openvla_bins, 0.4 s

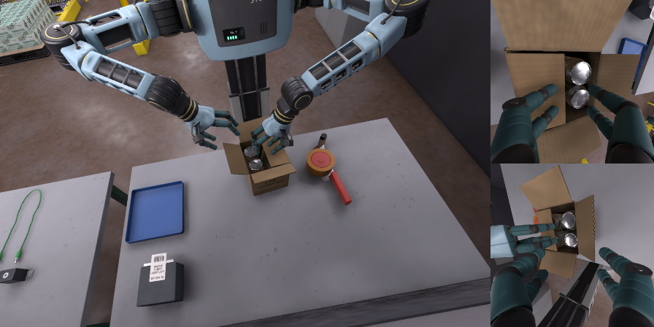R -67 -89 693, 59 36 73, -79 43 43, 76, tips 19 -46 131, 19 46 131, -19 47 131, -19 -46 131. L 64 -55 744, -33 59 74, -91 3 -42, 43, tips 19 30 131, 19 -29 131, -19 -29 131, -19 30 131. Base. Camera 817, -11 -52 -85

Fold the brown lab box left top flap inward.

139 147 157 127 119 113 175 128 128 128 128 128 128 128 128 128 128 128 128 133 112 102 134 136 122 96 128 128 128 128 128 128 128 127 128 128 128 128 128 128 128
